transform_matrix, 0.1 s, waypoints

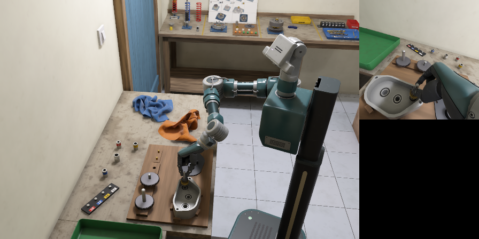R 346 322 111, -6 43 -90, 97 25 5, 0, tips 16 36 124, 16 56 126, 6 45 63, -10 43 56, -22 41 51. Base. Camera -101 1266 1128, 36 -73 -58, -90 -44 -1
matrix: -0.252 0.966 -0.062 0.346 0.867 0.254 0.430 0.322 0.431 0.054 -0.901 0.111; gripper: 0.000; thumb: 0.016 0.036 0.124; index: 0.016 0.056 0.126; middle: 0.006 0.045 0.063; ring: -0.010 0.043 0.056; little: -0.022 0.041 0.051
base: 0.000 0.000 0.000

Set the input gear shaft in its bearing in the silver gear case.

matrix: -0.247 0.966 -0.072 0.345 0.865 0.253 0.433 0.321 0.437 0.045 -0.898 0.102; thumb: 0.018 0.050 0.119; index: 0.019 0.042 0.120; little: -0.021 0.040 0.052
